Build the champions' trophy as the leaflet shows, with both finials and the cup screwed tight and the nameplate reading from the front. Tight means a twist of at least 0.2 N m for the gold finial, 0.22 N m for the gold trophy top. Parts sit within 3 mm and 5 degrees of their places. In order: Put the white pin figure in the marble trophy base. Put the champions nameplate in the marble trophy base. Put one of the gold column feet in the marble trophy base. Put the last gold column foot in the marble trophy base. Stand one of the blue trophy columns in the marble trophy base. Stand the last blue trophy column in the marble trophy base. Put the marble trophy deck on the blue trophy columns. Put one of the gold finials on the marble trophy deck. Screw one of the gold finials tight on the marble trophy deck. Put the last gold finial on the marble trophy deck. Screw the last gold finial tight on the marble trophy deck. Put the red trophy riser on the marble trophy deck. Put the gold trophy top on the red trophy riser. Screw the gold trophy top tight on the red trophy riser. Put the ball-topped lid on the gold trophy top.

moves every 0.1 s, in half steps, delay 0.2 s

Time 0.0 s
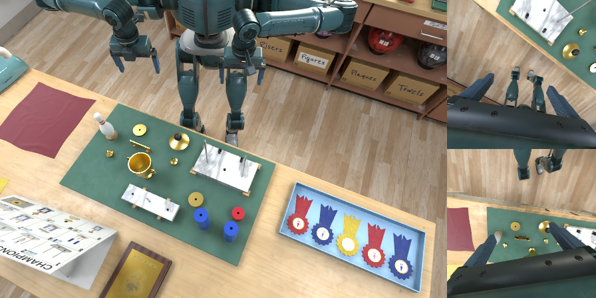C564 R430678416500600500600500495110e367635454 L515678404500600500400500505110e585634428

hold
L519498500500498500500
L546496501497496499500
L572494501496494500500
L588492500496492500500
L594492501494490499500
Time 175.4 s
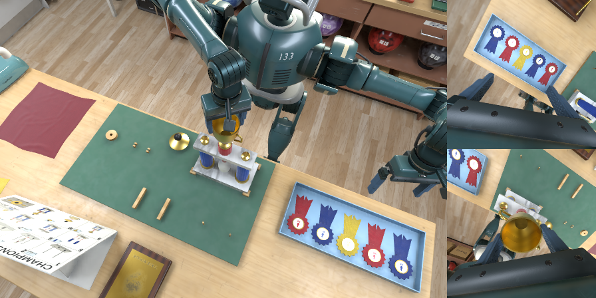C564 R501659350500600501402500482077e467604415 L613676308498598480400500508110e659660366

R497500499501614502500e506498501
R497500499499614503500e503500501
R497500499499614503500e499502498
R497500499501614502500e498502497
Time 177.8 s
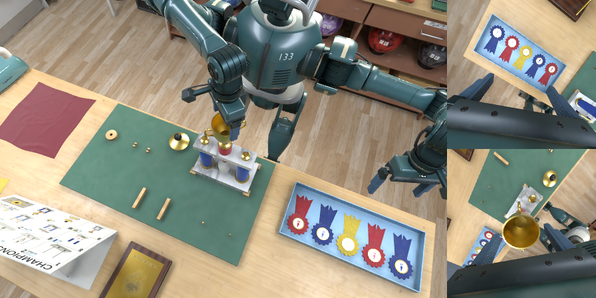C564 R500655350499600500450499587090e463608413 L613676308498598480400500508110e659660366

R500500500499390498500e482520488
R500500500500392500500
R500500500500392500500
R500500500500392500500
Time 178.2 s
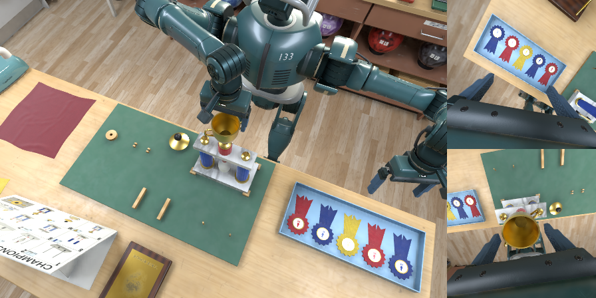C564 R500655350499600500403499523090e458613409 L613676308498598480400500508110e659660366

R500502500500392500500
R500502500500392500500e491520487
R500500500502392499500
R500500500502392499500e495516489
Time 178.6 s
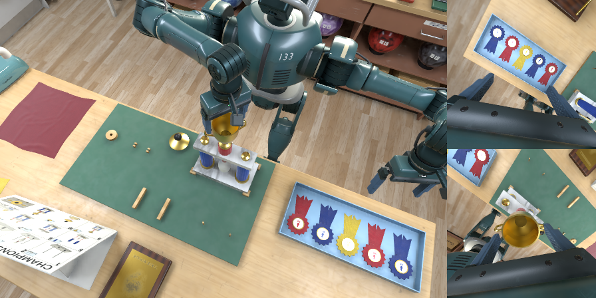C564 R500655350499600500416499445090e455618405 L613676308498598480400500508110e659660366

R499500498500392500500e498504497
R500500500500392500500
R500500500500392500500e500502500
R500506500500400500500
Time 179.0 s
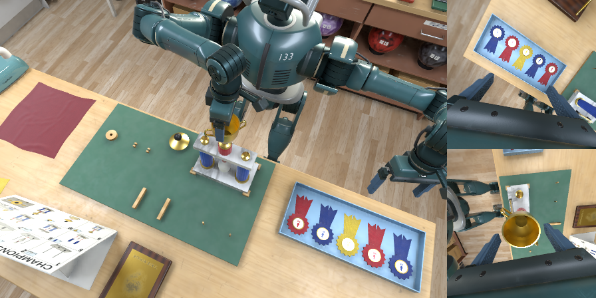C564 R500655349499600500472500404090e454621403 L613676308498598480400500508110e659660366

R502518499500418500500e492512495
R500526500502442499460
R500516500500470500460
R500504500500492500460
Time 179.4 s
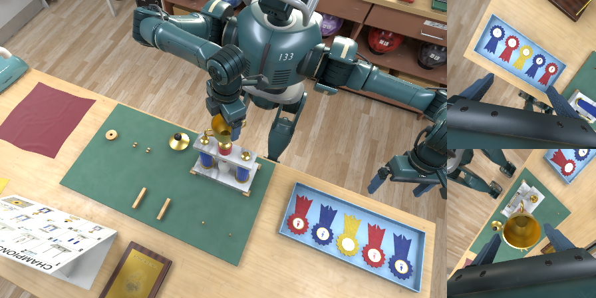C564 R500657349499600500552500415090e453623403 L613676308498598480400500508110e659660366

R501500502500500500460
R499500503500502500490
R501500502500502500490
R501500502500510500490
R499500503500530500500
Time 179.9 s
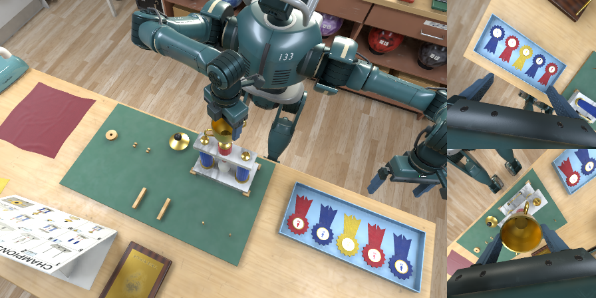C564 R500659349499600499563500422077e452625402 L613676308498598480400500508110e659660366

R499500503500558500500
R499500503500586500500
R501500502500606500500e510474515
R501500502500614500500
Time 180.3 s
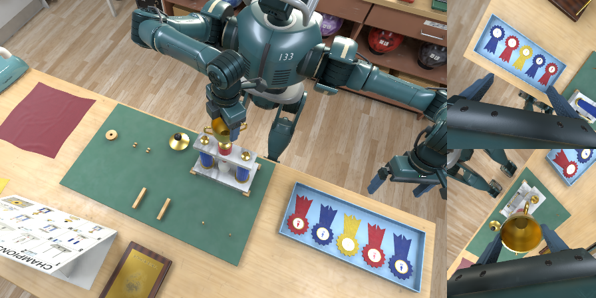C564 R500659349499600499550500413077e453624403 L613676308498598480400500508110e659660366

R500500500500614500500
R500500500501612502500e515472516
R500500500501614502500
R499500498500614500500
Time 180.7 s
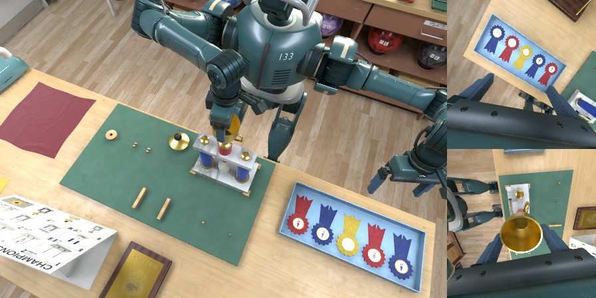C564 R500659350499600500464499407077e454618406 L613676308498598480400500508110e659660366

R499500498500612500500
R499500498498614501500e522472519
R498500497498614501500
R498500497499614503500
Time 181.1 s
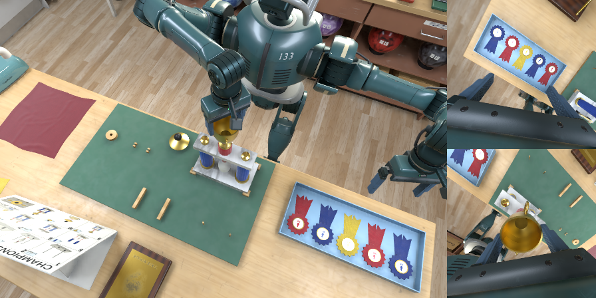C564 R501659350499600500406500465077e458613409 L613676308498598480400500508110e659660366

R498500497501614502500e531472518
R496500498501614502500
R496500498499612503500
R494500499499612503500
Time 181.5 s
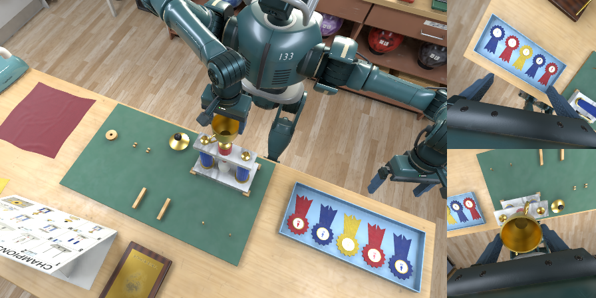C564 R501659350500600501408500538077e463607413 L613676308498598480400500508110e659660366

R494500499501604502500e519490507
R494498499501584502500e500502496
R494498499501556502500
R493498500501528502500
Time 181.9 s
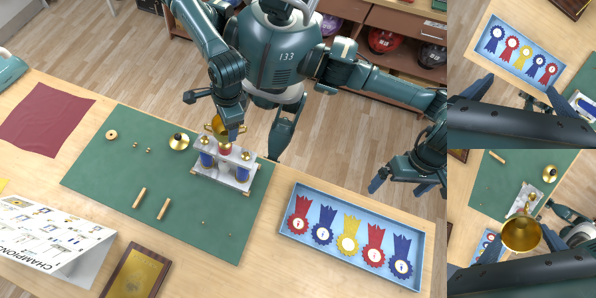C564 R501659350501600500475500597077e468603417 L614676308498598480400500508110e659660366

hold
R496498500
hold
R498500501500500500500
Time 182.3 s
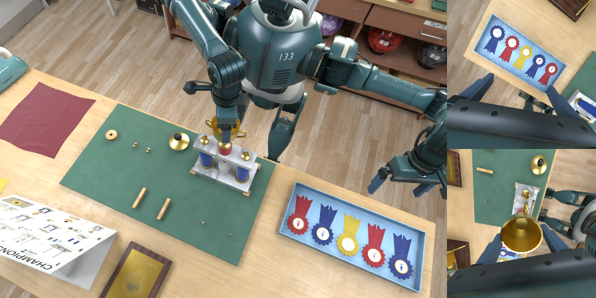C564 R501659350500600500500500600077e468603417 L613676308498598480400500508110e659660366

hold
hold
hold
R500500500
hold
hold
hold
R500500500500500500513
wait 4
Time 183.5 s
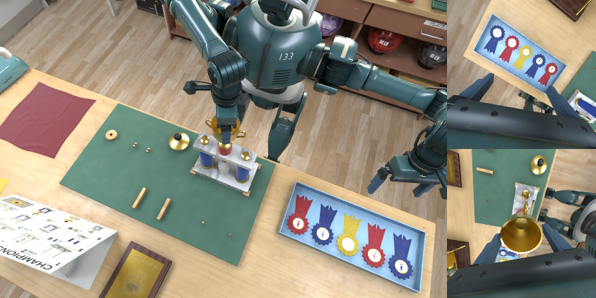C564 R501659350500600500500500600089e468603416 L613676308498598480400500508110e659660366

hold
R498476501501502502500
R491454501
R467454507
R437470512501502502460
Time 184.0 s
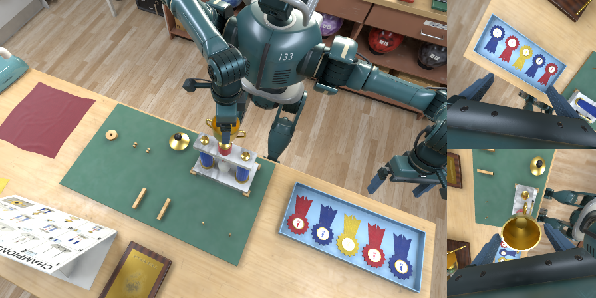C564 R500655350500600500501500600090e469603417 L613676308498598480400500508110e659660366

R409488518499504503500e440510525
R397502521500504504500e429514530
R404522524500504504500e435516532
R420542528500504504500e434524531
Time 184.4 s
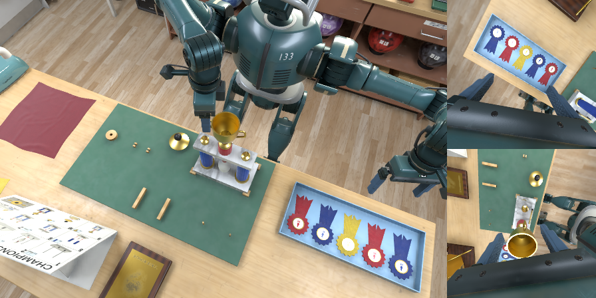C564 R489650352498600500502500600076e462603421 L613676308498598480400500508110e659660366

R440564532500504507500e437528529
R453584535500506507500e440532525
R466600539500506507500e441536519
R472610542500506507500
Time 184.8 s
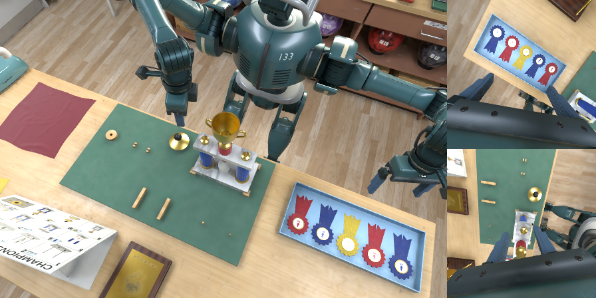C564 R470661360494600501505500600050e447608428 L613676308498598480400500508110e659660366

R475616542501506509500e458536513
R475616542503506508500e456546505
R475616542502506506500e448562500
R475616542502506506500e451566498
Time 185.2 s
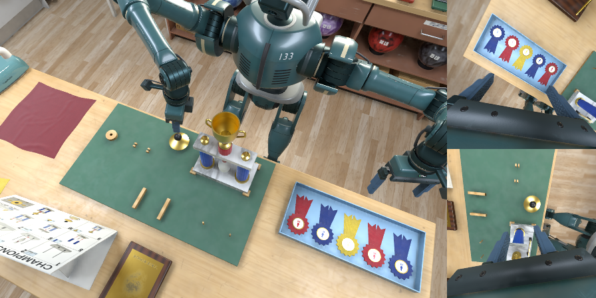C564 R464686369488599501510500600050e436615432 L613676308498598480400500508110e659660366

R475612542502506506500e456572498
R477606539500504504500e454580503
R482588531499502503500e466566503
R485566524499502503500e479550501
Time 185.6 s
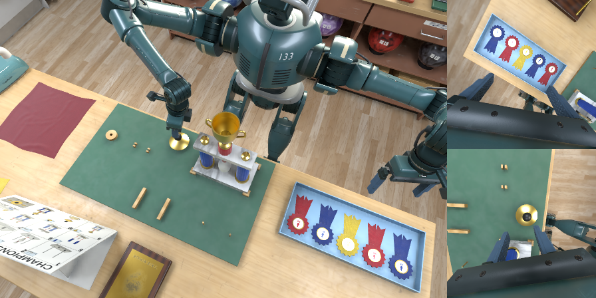C564 R459711378484599503514499599050e426630432 L613676308498598480400500508110e659660366

R493536514
hold
hold
hold
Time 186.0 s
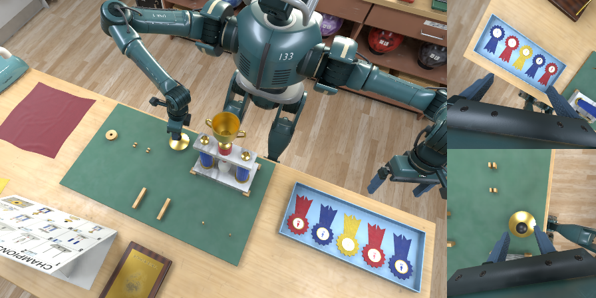C564 R457723383483598503515500599050e420641433 L613676308498598480400500508110e659660366

R499526498e493528493
R499552498e490544488
R497556499
R497542499
R498522501
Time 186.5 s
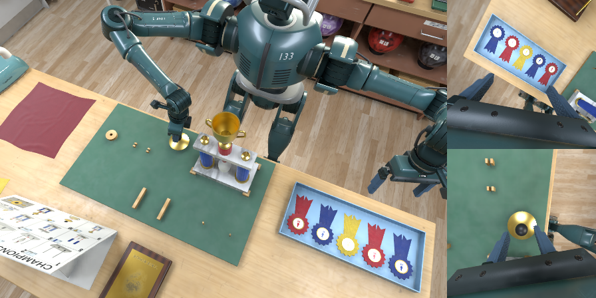C564 R456728382483598503515499599050e419646431 L613676308498598480400500508110e659660366

hold
hold
R500500500500500500460
R500500500500500500460
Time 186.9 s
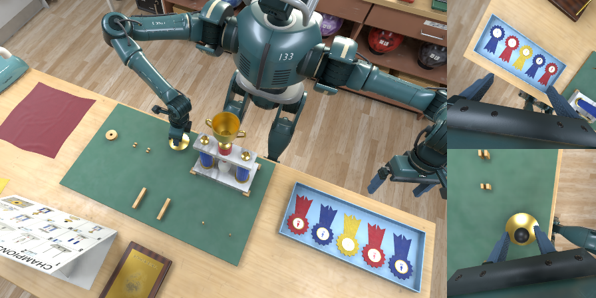C564 R456734382483598503515500599050e419649430 L613676308498598480400500508110e659660366

R500500500500500500460
R500500500500500500460
R500500500500500500467
hold
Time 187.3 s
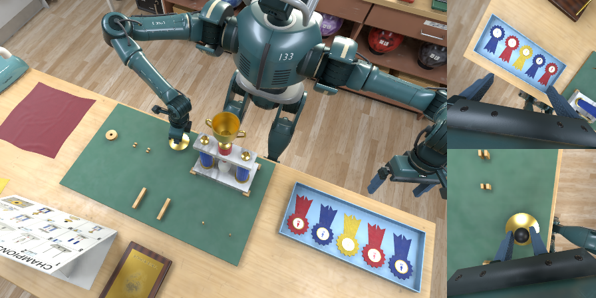C564 R456734383483598503515500599030e419649430 L613676308498598480400500508110e659660366

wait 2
R502470499
R503436498
R505410497
R508396495500498500500
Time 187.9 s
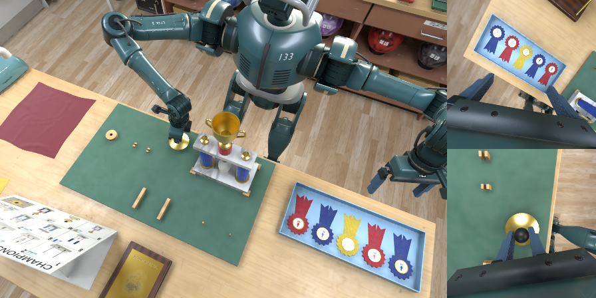C564 R456732382483598503515499599029e419648431 L613676308498598480400500508110e659660366

R512390490501494502500e513450513
R514392489501494502500e517448508
R515392490500494500500e519452507
R515392490500494500500
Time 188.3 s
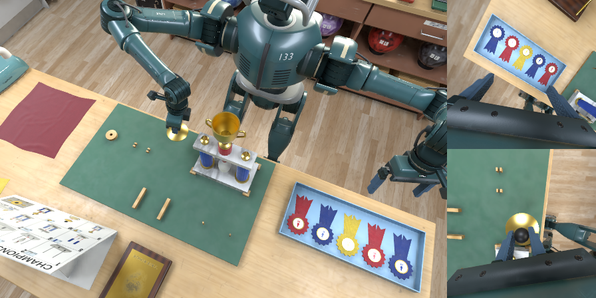C564 R458710381483598502513500599029e420639435 L613676308498598480400500508110e659660366

R515392490500492500500
R516394487501492502500
R516392487501492502500
R516392487500492500500
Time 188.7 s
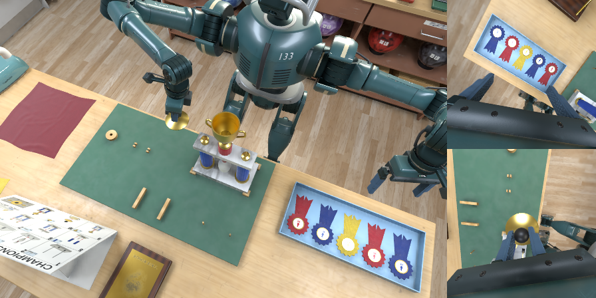C564 R461686379482598501508500600029e424630436 L613676308498598480400500508110e659660366

R517392489500492500500e534456497
R518396488500492500500e545446499
R527406480498492501500e554444491
R539418472498492501500e563444483
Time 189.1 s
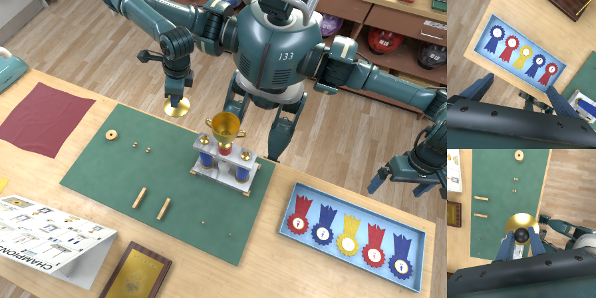C564 R464663376482598501502500600029e431621435 L613676308498598480400500508110e659660366

R553438464501494502500e571450473
R562456455500494500500e569462460
R573474448498494501500
R582488442498494501500
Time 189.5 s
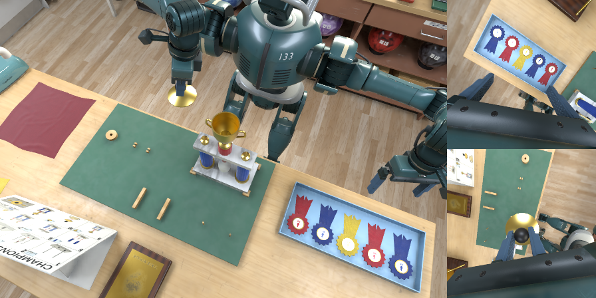C564 R472645370481598500497500600029e444609431 L613676308498598480400500508110e659660366

R585496440500494500500
R585500440500494500500
R571506452
R551510465
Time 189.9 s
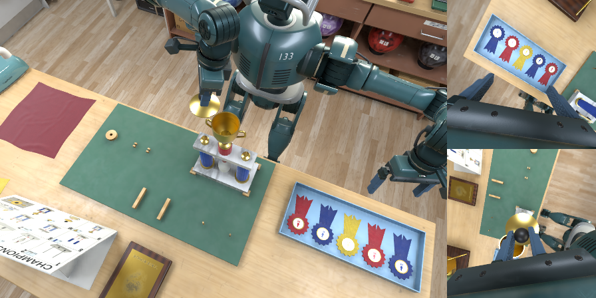C564 R487641360481598499493500600029e460605418 L613676308498598480400500508110e659660366

R524512482499498498500
R506510494
R500506500
hold
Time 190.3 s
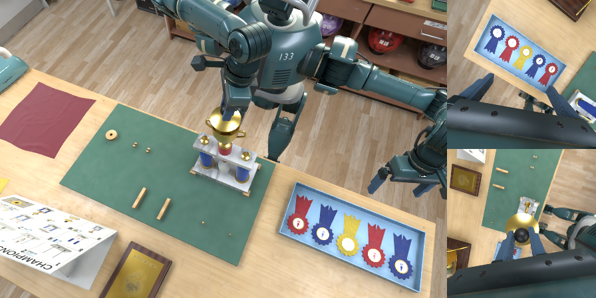C564 R500642350481598499491500600029e470607410 L613676308498598480400500508110e659660366

hold
hold
R498508501
R497514502
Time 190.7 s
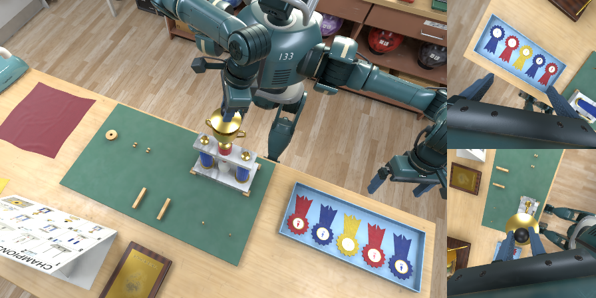C564 R501643349481598498490500599029e470607410 L613676308498598480400500508110e659660366

R496516500
R497514499
R500514500
R501514502
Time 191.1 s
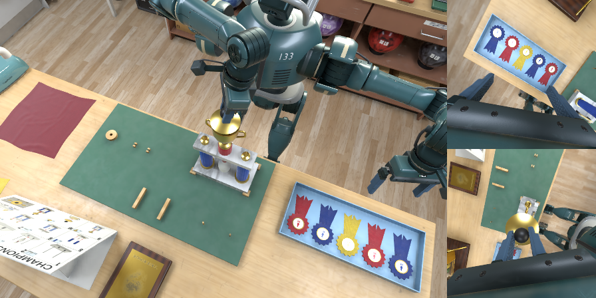C564 R500645350481598498490500599029e468607410 L613676308498598480400500508110e659660366

R500508500
hold
hold
R500500500
hold
